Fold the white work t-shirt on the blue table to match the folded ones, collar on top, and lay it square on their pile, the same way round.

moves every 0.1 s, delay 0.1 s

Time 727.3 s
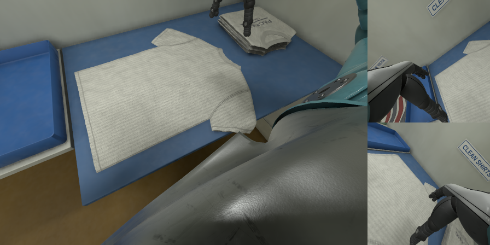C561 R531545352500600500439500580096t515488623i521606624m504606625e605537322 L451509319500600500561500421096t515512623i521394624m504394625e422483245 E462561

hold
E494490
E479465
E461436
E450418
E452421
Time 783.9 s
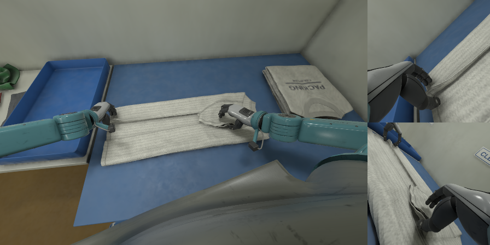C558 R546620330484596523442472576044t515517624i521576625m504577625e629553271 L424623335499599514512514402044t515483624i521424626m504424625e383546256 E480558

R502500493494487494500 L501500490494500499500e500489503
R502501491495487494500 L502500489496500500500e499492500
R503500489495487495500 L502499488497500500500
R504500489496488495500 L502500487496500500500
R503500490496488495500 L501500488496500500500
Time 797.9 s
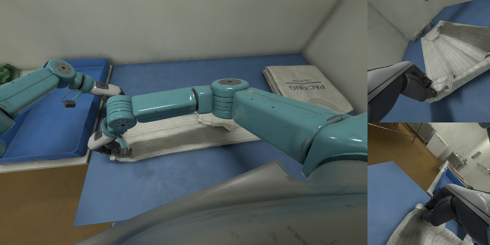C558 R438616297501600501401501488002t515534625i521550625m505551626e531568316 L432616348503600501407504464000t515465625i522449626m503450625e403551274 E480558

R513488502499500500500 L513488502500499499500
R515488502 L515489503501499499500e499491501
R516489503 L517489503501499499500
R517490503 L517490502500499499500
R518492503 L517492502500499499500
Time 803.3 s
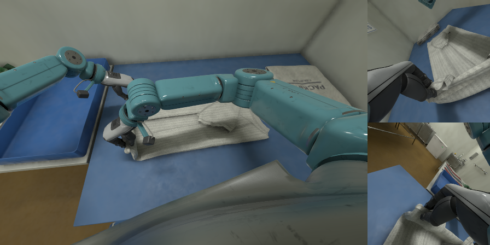C558 R454606299500600500401500488002t515534625i521550625m505551626e547564322 L447606351507600503408508461000t515465625i522449626m503450625e404545276 E480558

R520490503 L521489504501500497500
R520490504 L520489503501500497500e505494504
R516492503 L516491502501500498500
R511494501 L510495502501500498500
R505497500 L505498501
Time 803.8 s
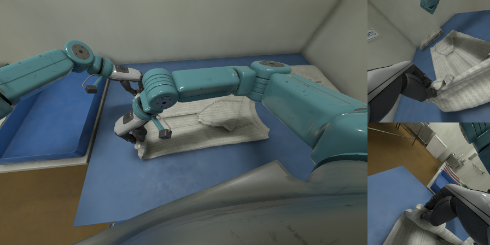C558 R464601301500600500401500488002t515534625i521550625m505551626e556561324 L457600352512599505409513461000t515465625i522449626m503450625e406543278 E480558

hold
R500500500
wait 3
R500499500 L500499500
R500495500e500499497 L500494500e502505497
R500487500e500496493 L500486500e505509495
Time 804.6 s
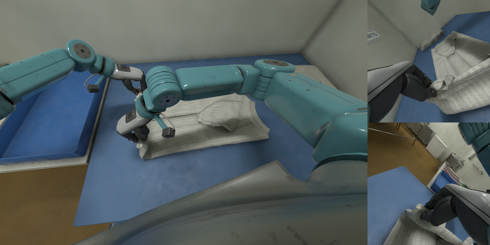C558 R465600301501600500401500488002t515534625i521550625m505551626e557560324 L459600353513599505409514462000t515465625i522449626m503450625e406543278 E480558

R500480499501500500500e500490491 L500480500501500501500e509506494
R500475499e500485492 L500475499e512500494
R500474500e500483492 L500474500e513494496
R500477500e501483493 L500477500e513490497
R500480500e501484493 L500480500e512488498
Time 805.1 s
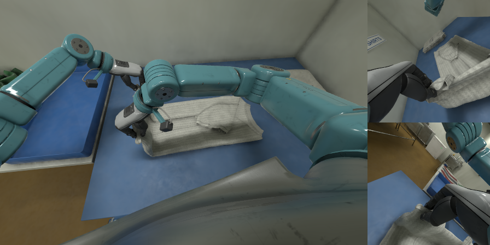C558 R464598304500600501401500488002t515534625i521550625m505551626e556564324 L458598356512599506409514462000t515465625i522449626m503450625e410553279 E480558

R500480500e501484493 L500481500e512487498
R500480500e501484493 L500480501e513486498
R500480500e500484493 L501480501e514485499
R500483500e501486492 L500484500e515486499
R500489501e501490492 L500490500e515489499
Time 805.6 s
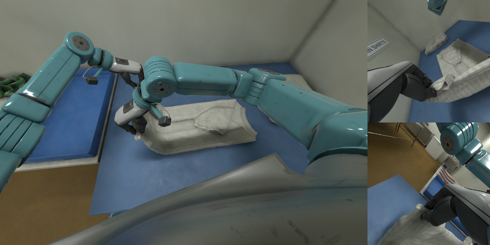C558 R463598307500600500401501488002t515534625i521550625m505551626e555567324 L456598360512599506409514462000t515465625i522449626m503450625e415558281 E480558

Re501498494 L500497500499500500500e511497500
R500500500 Le505501500
hold
hold
hold
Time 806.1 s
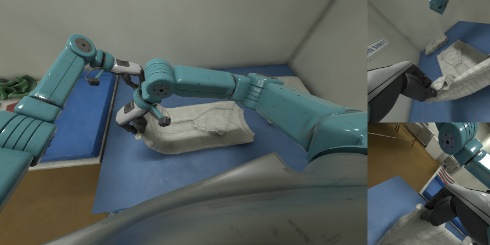C558 R462600308501600500401501488002t515534625i521550625m505551626e555569322 L456601360512599505409513462000t515465625i522449626m503450625e420560282 E480558

hold
R500500500499500500500
hold
hold
hold
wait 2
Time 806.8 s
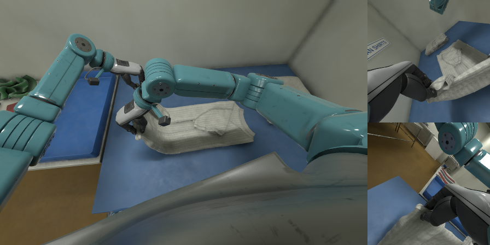C558 R462600308500600500401500488002t515534625i521550625m505551626e555569322 L456600360512599505409513462000t515465625i522449626m503450625e420560282 E480558

R505497501 L505497501501500499500
R510495502 L511494501501500498500
R517492503 L518492502501500497500
R523490503 L523490504501500496500
R528488504 L528488504502499496500
